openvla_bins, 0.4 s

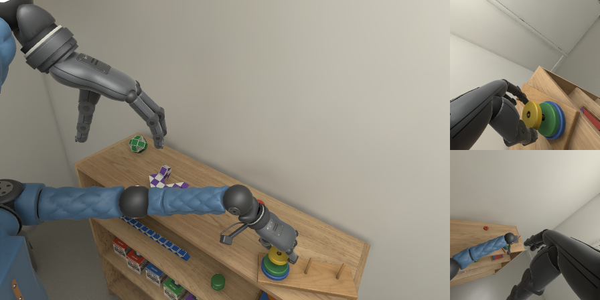R -169 -27 454, -5 83 56, 98 -6 19, 96, tips 17 -13 122, 29 106 123, 6 107 125, -18 107 121. L 151 275 758, 19 60 77, -87 -26 42, 33, tips 16 -12 124, 26 -78 125, 6 -45 64, -13 -42 57. Camera 724, 8 -83 -55

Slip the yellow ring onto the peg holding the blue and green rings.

128 128 128 128 128 128 255 128 128 128 128 128 128 128 128 128 128 128 128 126 143 138 128 128 128 46 129 128 128 128 128 128 128 128 128 128 127 128
